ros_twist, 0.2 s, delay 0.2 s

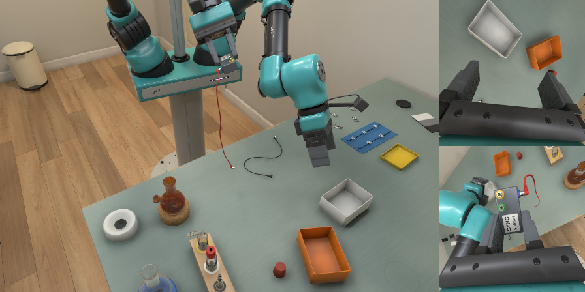R 689 -74 358, 67 10 -73, -20 -93 -31, 31. L 881 104 164, 53 11 -84, 63 -71 30, 94. Camera 1284 -323 659, -70 27 -66, 37 93 -1

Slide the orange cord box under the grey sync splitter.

right_twist: {linear: {x: -0.051, y: -0.062, z: -0.001}, angular: {x: -0.54, y: 0.36, z: 0.31}}
right_gripper: {position: 0.001}
left_twist: {linear: {x: 0.106, y: -0.078, z: -0.128}, angular: {x: 0.48, y: -0.39, z: -0.98}}
left_gripper: {position: 0.094}
